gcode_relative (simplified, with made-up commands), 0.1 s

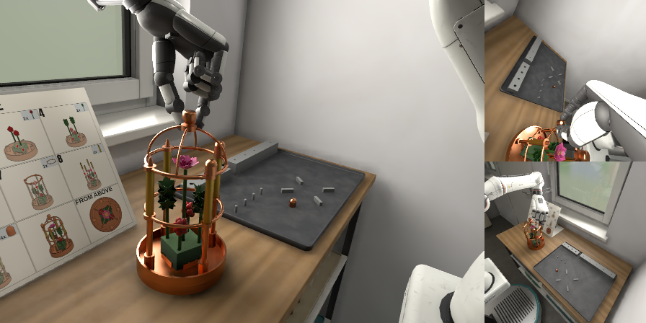R 595 10 254, -24 13 -96, -39 -92 -3, 3, tips 21 49 177, 23 82 178, 9 64 89, -14 61 80, -32 60 72. Base. Camera 228 486 412, 44 -82 -36, -86 -50 11

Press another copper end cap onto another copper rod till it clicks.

G91 G1 X3.3 Y10.6 Z2.0 A0.0 B0.2 C2.0 S0.0
